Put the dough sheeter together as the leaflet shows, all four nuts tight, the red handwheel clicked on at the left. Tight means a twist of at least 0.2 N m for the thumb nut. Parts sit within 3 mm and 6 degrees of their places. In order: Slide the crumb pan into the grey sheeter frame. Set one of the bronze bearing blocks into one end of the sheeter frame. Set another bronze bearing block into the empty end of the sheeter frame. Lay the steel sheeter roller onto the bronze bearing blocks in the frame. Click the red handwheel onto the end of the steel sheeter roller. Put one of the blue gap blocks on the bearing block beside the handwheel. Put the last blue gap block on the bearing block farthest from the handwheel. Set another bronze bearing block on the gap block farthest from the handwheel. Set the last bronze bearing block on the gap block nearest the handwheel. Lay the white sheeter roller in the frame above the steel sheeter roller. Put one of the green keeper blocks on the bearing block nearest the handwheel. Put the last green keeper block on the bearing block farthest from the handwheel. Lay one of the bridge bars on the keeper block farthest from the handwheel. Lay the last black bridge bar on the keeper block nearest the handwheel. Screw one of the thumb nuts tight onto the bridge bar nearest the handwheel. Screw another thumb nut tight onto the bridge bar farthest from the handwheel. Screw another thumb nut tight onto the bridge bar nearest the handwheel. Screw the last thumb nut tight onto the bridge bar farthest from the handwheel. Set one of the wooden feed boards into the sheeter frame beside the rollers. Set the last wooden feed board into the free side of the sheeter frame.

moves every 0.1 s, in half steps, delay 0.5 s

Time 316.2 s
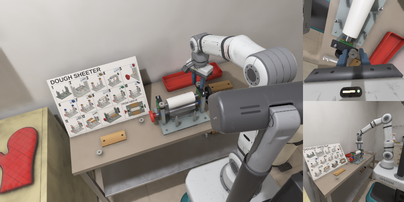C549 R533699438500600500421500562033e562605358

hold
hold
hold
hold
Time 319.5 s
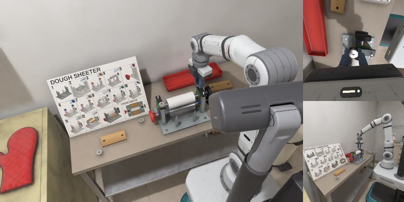C549 R534699439501600500540500408023e562605358

R492498499500560502500
R492498499500560502500
R492498499500558502500
R492498499500556502500
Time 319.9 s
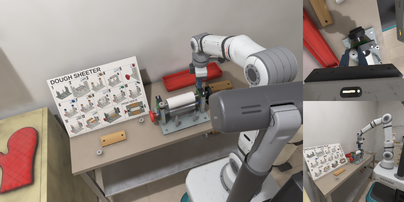C549 R534699439501600499493500400023e562605358

R498500500500484500500
hold
hold
hold
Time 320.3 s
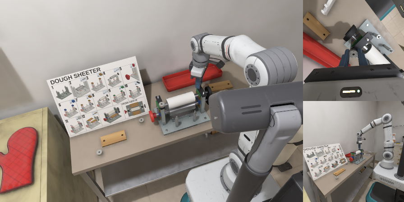C549 R534699438500600499453499412023e562605358

hold
R500500500500498500513
hold
hold
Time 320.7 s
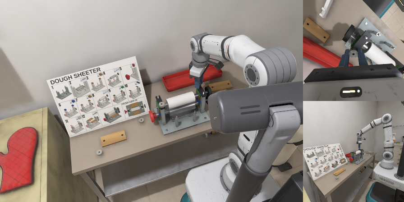C549 R534699438501600499449500414023e562605358

hold
R500490498
R498466498
R494444498500496500500
R484438495500486500500
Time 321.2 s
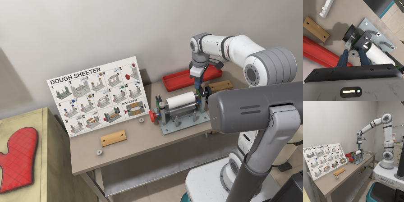C549 R533699438501600499450500413036e562605358

R472444494500476500500
R469456491500468500500
R467468491500464500500
R465474489500462500500
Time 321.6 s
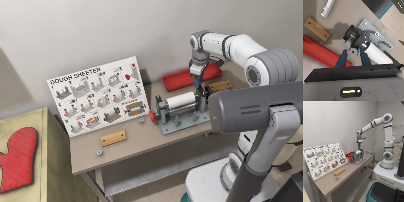C549 R533695438501600499451500413036e562605357

R463478489498462500500
R461482489498462500500
R459486489500462500500
R459490489500462500500
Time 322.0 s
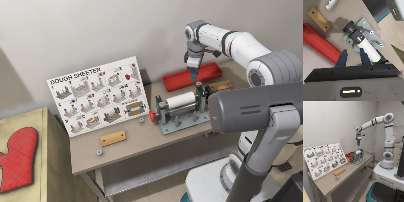C549 R527684437501600500469500405036e563604353

R459492489500462502500
R457494488500462502500
R457494486500462500500
R457498488500462500500
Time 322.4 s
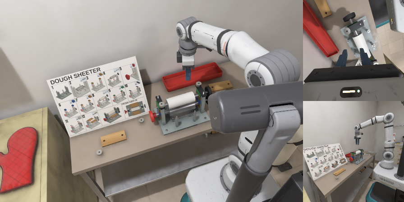C549 R519679434501600500497500400036e561604354

R457500488500464500500
R457502488500464500500
R457504488500462502500
R459508489500462502500
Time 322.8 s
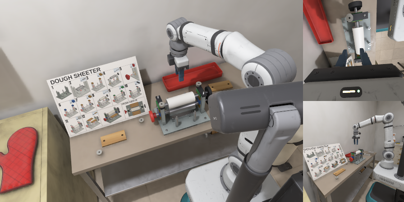C549 R509677431501600500530500405036e559605355

R459510489500462500500
R459512489498462500500
R459514489498462500500
R459514489500462500500
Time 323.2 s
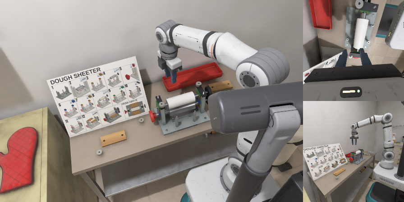C549 R500678429501600500552500415036e557605356

R461516489500462502500
R463520489500462502500
R463522489500462500500
R463524489500462500500
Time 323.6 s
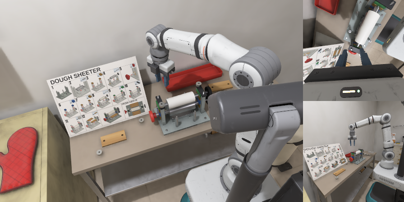C549 R491680427501600500575499434036e553606359

R465526489500462500500
R467528491500464500500
R469530491500464500500
R471532492500462502500
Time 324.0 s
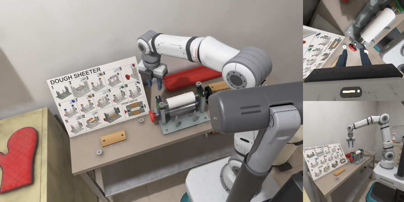C549 R483684424500600500591500458036e549607361

R473534492500462502500
R475536492500462500500
R477536492500462500500
R478536494500462500500
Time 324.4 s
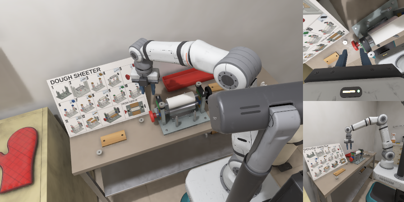C549 R475690422501600500599499485036e544608363

R480540494500462500500
R482542497500462500500
R484540497500462500500
R486540497500462500500
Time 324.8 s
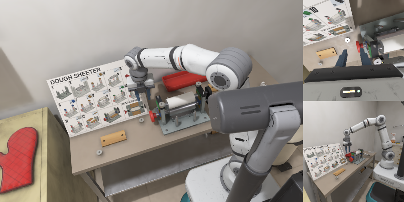C549 R469699420500600500598500518036e538610366

R488542495500464500500
R492544497498464500500
R492546497500466500500
R494550498500474500500
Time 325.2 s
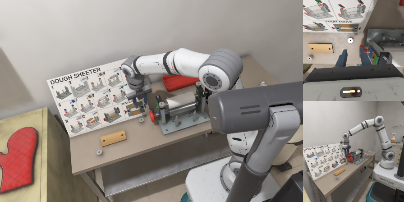C549 R465706419500600500591500542036e535612367

R496546498500482500500
R498538500
R498526500
hold
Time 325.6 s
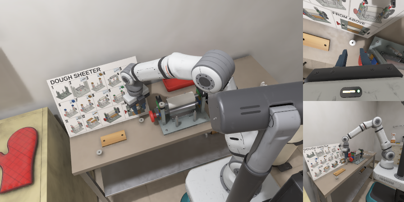C549 R463716418500600500575500566036e530614370

R500502500
hold
hold
R500516500
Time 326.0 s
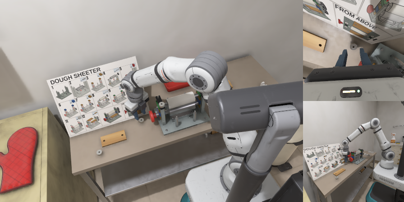C549 R462726418501600500568500574036e526617373

R500534502
R500540502
R500534502500500502500
R500530500
R500524500
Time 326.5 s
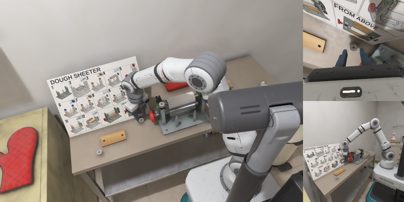C549 R462726418500600500568500574036e526617373

R500514500
hold
hold
R500500500500500500464
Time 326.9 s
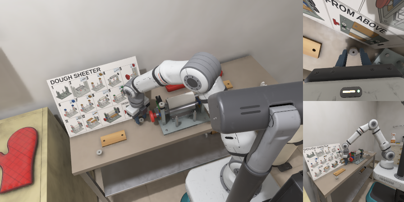C549 R462734418500600500568500574036e523620375

hold
hold
hold
hold
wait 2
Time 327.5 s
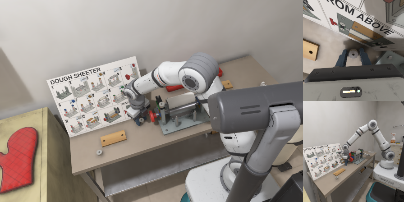C549 R462737418500600500568500574036e521621376

hold
R500476500
R502454500500496500500
R506444500500484500500
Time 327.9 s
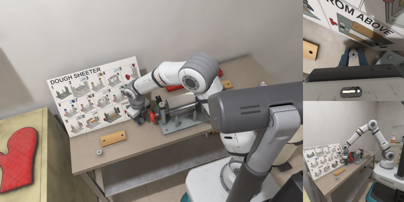C549 R462737418500600500568500574025e521621376

R508446501500470500500
R508448501500464500500
R510448503500462500500
R514448503500462500500
R518450503500462498500
R520450504500464498500
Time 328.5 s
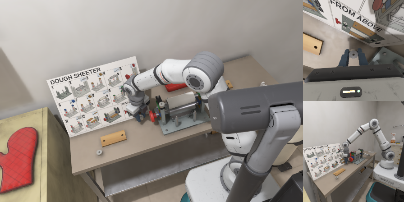C549 R462729419500600500564500577025e525618374

R520452506500464500500
R520452506500462500500
R522452504500462500500
R524454504500464500500
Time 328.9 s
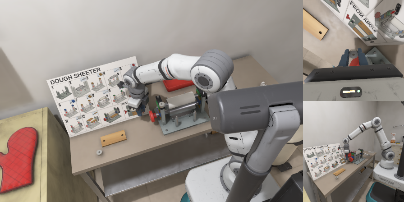C549 R465716419499600500536501593025e532614370

R528454506500464500500
R528456506500462498500
R530458506500462498500
R534460507500464500500
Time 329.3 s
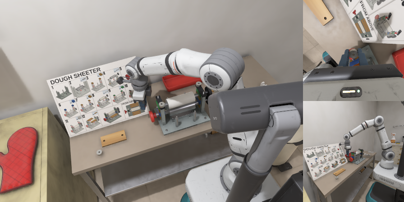C549 R469706420500600500508500600025e538611367

R535464509500464500500
R537484509500466500500
R535506509500470500500
R524524504500482500500
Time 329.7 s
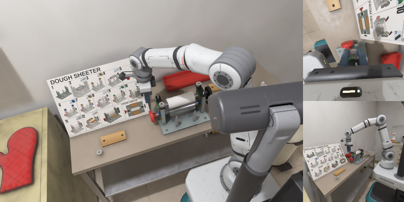C549 R474697421500600500483500599025e542609365

R510530503
R502522500
hold
hold
